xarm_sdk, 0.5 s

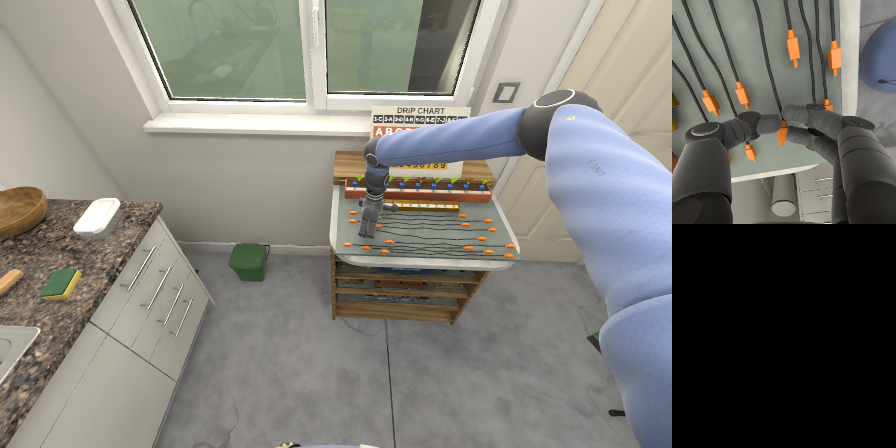R 879 -115 884, 1 1 -100, -95 31 0, 2, tips 0 -14 158, 15 7 159, -15 13 160. Base. Camera 140 -3 1712, 68 2 -73, 2 -100 0
arm.set_servo_cartesian([878.7, -114.8, 884.3, -179.9, 0.6, -108.2])
arm.set_gripper_position(11)
arm.move_thumb(0.0, -14.4, 157.9)
arm.move_index(15.2, 6.7, 158.7)
arm.move_middle(-15.2, 13.3, 160.0)
base.move(0.0, 0.0, 0.0)

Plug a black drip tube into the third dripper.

arm.set_servo_cartesian([880.1, -63.7, 911.7, -171.6, -9.2, -100.1])
arm.set_gripper_position(0)
arm.move_thumb(0.0, -6.1, 153.1)
arm.move_index(15.2, 2.4, 155.9)
arm.move_middle(-15.2, 5.2, 156.6)
